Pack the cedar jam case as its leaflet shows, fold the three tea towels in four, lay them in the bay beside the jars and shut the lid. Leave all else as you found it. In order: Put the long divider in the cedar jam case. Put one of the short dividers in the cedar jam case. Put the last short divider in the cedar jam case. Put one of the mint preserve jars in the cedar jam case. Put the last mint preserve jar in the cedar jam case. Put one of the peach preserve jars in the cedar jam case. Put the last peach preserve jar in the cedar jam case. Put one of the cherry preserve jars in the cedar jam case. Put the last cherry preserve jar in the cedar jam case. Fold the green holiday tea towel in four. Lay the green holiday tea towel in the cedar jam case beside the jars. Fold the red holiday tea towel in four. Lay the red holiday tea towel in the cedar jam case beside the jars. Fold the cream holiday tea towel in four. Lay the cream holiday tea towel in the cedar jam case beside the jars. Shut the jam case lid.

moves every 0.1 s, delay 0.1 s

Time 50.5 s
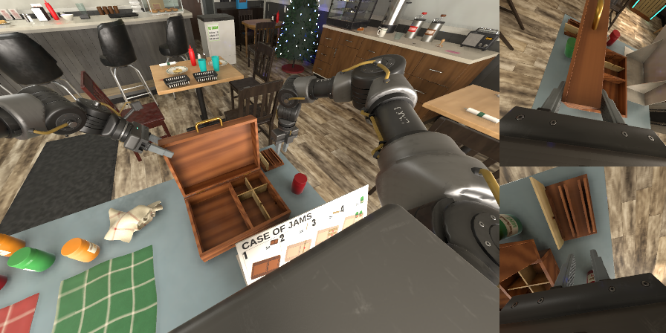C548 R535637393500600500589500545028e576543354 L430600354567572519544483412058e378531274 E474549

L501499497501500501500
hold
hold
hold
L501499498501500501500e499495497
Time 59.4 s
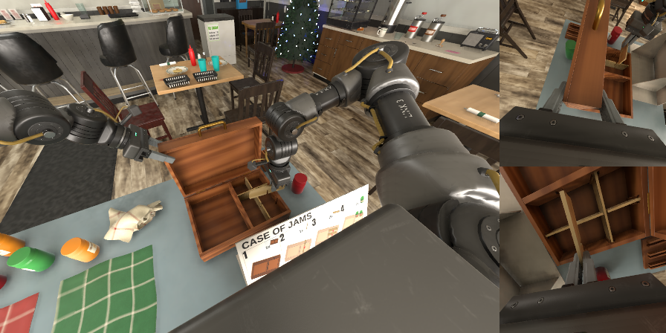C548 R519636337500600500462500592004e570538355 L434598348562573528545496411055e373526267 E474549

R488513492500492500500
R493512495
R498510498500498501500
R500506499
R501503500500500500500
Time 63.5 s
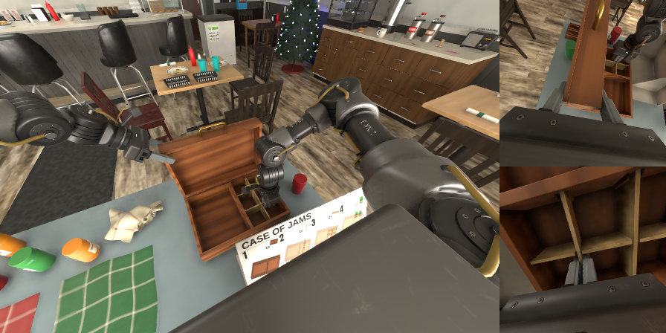C548 R515660335500600500454500589004e561556357 L434599348562573528545496411055e373526267 E474549

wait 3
R499500500500500500507
hold
R499500500500500500510
R499500500500500501505
hold
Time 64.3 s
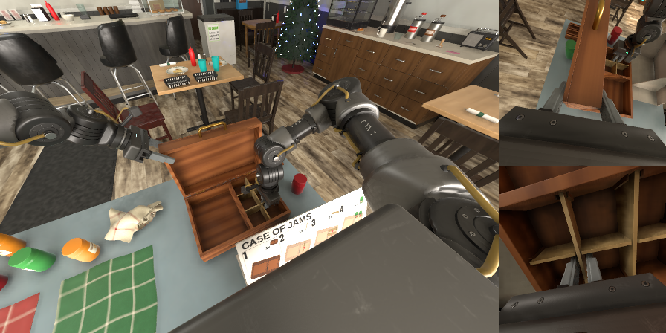C548 R515660335500600500454500589014e561556357 L434599347562573528545496411055e373526267 E474549

hold
R501499500500500500508
hold
R500500500
hold
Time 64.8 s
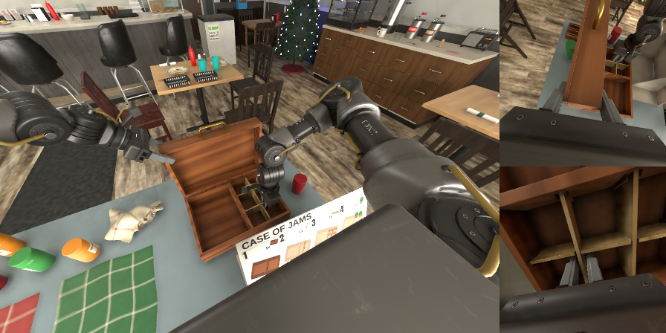C548 R515660335500600500454500589017e562556357 L433599348562573528545496411055e373526267 E474549

R500500500500500500506
R500499500
R500498500500500500503
R500492499
R500485499
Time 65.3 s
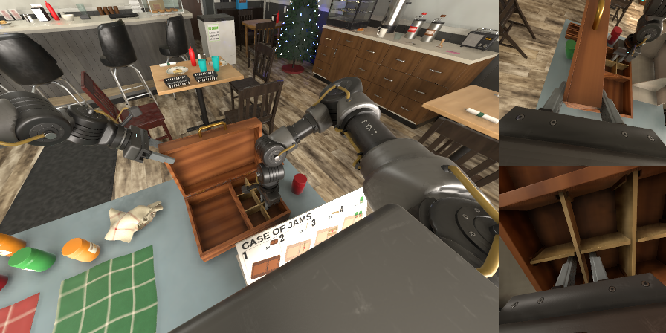C548 R515659335500600500454500589026e562556357 L433599347562573528545496411055e373526267 E474549

R500476500
R501469500
R503468501500502500500
R506472504500505500503
R511479508500510499500
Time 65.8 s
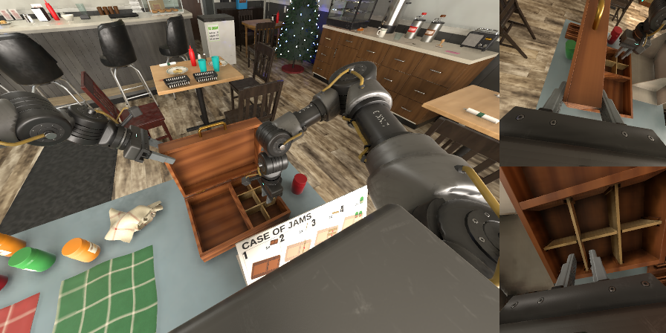C548 R517643336499600500459500591029e566545356 L434599348562573528545496411055e373526268 E474549

R515485512500514499504
R518489514500516500500
R520491515500517500500e525492494
R520491515500518500500e524491493
R520491516500518500504
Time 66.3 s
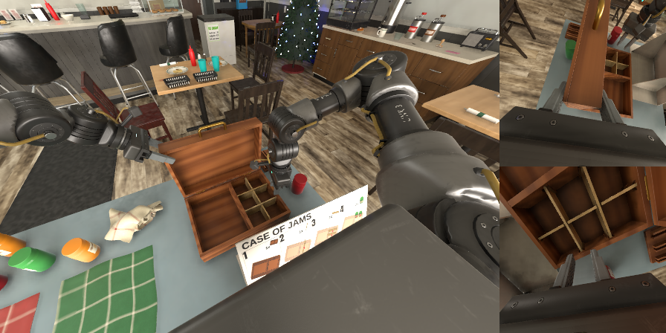C548 R525638343500600500484500599031e577540354 L433598347562573528545496411055e373526267 E474549

R520491516500518500500
R521492516500518500500
R520492515500517500500
R520492515500517499504
R520491516500518499500
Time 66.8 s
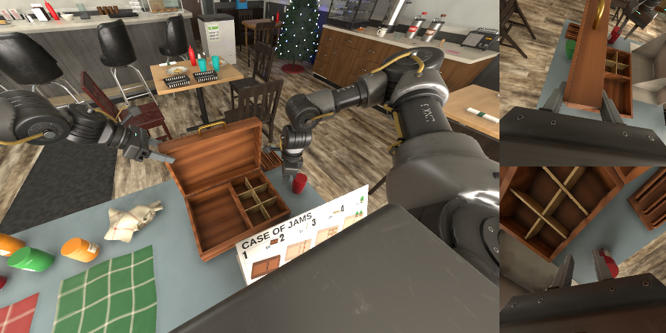C548 R535634351500600500515500599039e590538349 L433598347562573528545496411055e373526267 E474549

R520491516500518500500
R519492516500518500500
R516493517500518500506e511496494
R510495520500518500500 L501500498501500500500
R505497523500517500504 L502499496502500501500
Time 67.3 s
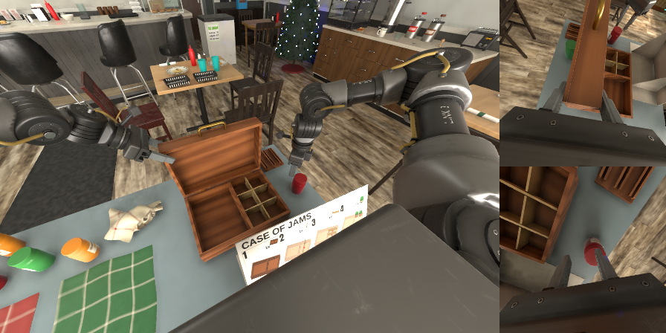C548 R544631360499600500546501589045e598537346 L434598347562573529545497411055e373526267 E474549

R501500524500517499500 L504499491504500502500
R499500525501518499504 L506499487507500504500
R499500525501518500500 L508499482510500505500
R500499525501518500503 L510499478511500506500
R500499525500518500500 L512500475512500506500
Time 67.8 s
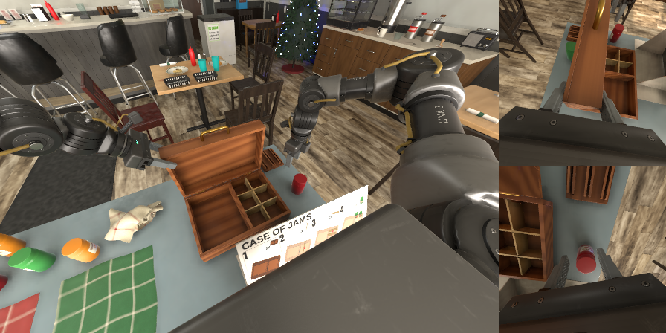C548 R544630374500600500573500568056e594538348 L438598339556573540545514412055e369523261 E474549

R499500525500518500505 L512501476513501506500e492494487
R498500526500517500500 L511503476513500506500
R495500527501515500505 L512504476513500506500
R490501529501511500500 L511506477512500506500
R482502532500507500507 L511507477512501506500
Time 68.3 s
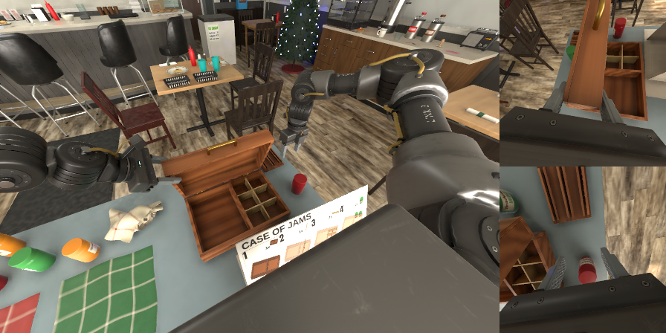C548 R541631387500600500588501548066e586539351 L443600328549568555542537417055e365523256 E474549

R476503535500504500500 L510507479511500506500
R472504537501502499505e449503512 L508507482510500505500
R471504536 L506505487507500504500
R470503533 L504503491505500502500
R469504523 L502502495
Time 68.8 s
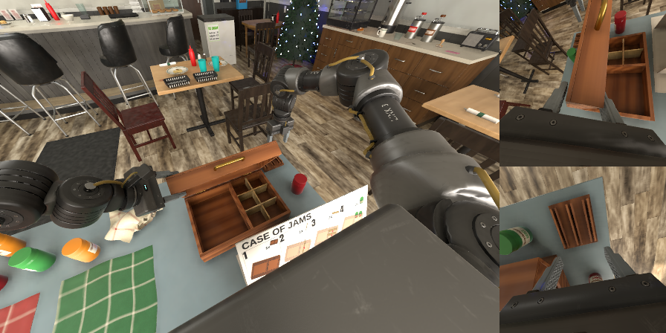C548 R526632405500600500590500544078e561542356 L447603320543562565539553424055e364528257 E474549

R467504511
R465504498
R464503488500500500503
R464504483
R463504482
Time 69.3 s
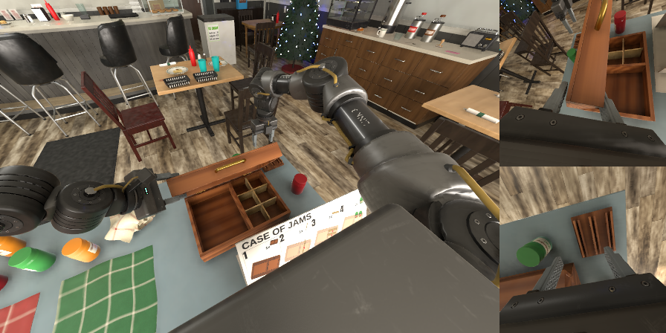C548 R510634403500600500589500545078e545545356 L447603320543562565539553424055e363529257 E474549

R464504483
R463503483
R464503483
R463504482
R467506484
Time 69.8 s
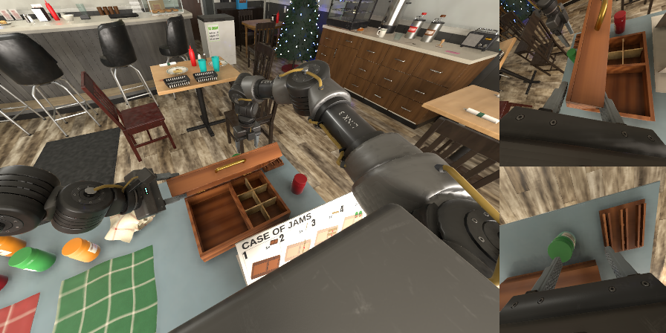C548 R492636394500600500590500545081e534547354 L447603320544562565539553424055e363529257 E474549

R471507487
R481510491
R489515495
R497518498
R499519500
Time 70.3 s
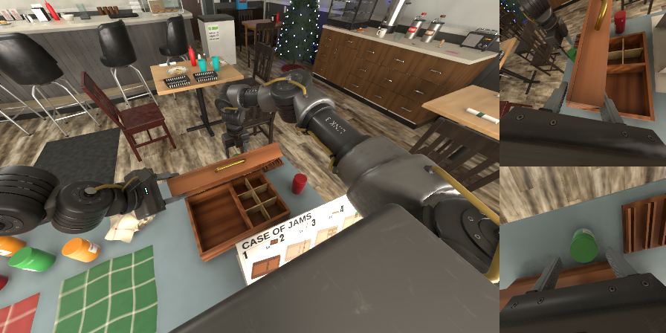C548 R483642390500600500590500545081e526552352 L447603320544562565539553424055e363529257 E474549

R500518500
R500517500
R500514500
R500510500
R500505500
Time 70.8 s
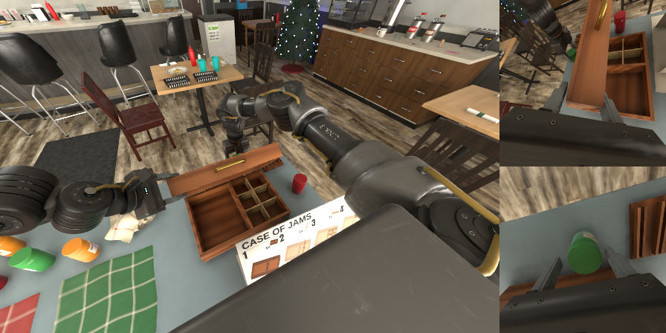C548 R483650390500600500590500545081e525557351 L447603320544562565539553424055e363529256 E474549

hold
hold
hold
R500500500500500500460
R500500500500500500460
R500500500500500500460
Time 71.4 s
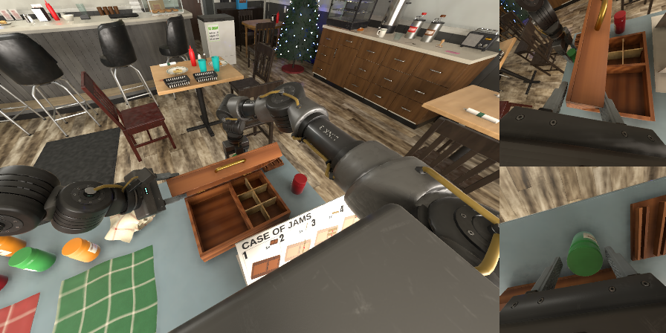C548 R483651390500600500590500545068e525558351 L447603320544562565539553424055e363529256 E474549

R500500500500499500460
R500500500500499500490
R500500500500500500490
R500500500500500500490
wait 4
R500497500
R500493500
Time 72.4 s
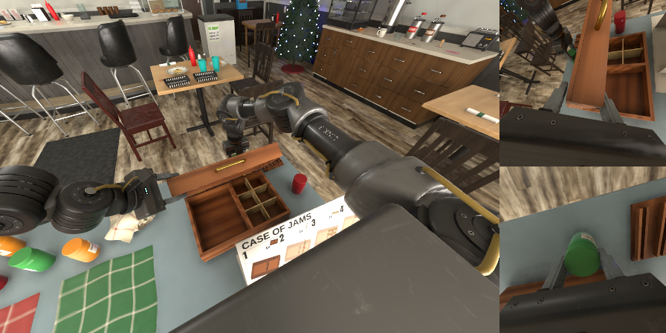C548 R483651390500600500589500545056e525558351 L447603320544562565539553424055e363529257 E474549

R500486500
R501480500
R504475502
R510476504
R518479509
